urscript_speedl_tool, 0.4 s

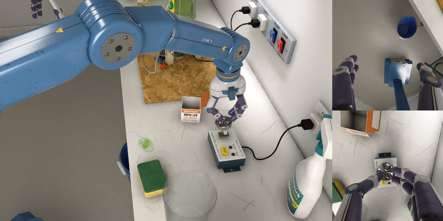R 168 641 655, 9 99 4, 98 -10 15, 18, tips 0 -17 145, 12 18 146, -12 17 146. L -414 555 1059, 0 100 0, 81 0 -59, 126, tips 0 75 145, 12 -74 147, -12 -74 147. Camera 764, 0 69 73, 100 0 0

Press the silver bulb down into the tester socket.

speedl(in_tool([0.001, -0.001, 0.009, -0.01, 0.00, 0.02]), a=5) # right
rq_move(246) # right
set_thumb([0.000, 0.000, 0.002]) # right
set_index([0.000, -0.002, 0.000]) # right
set_middle([0.000, -0.001, 0.001]) # right
speedl(in_tool([0.000, 0.000, 0.000, 0.00, 0.00, 0.00]), a=5) # left
rq_move(0) # left
set_thumb([0.000, 0.000, 0.000]) # left
set_index([0.000, 0.000, 0.000]) # left
set_middle([0.000, 0.000, 0.000]) # left
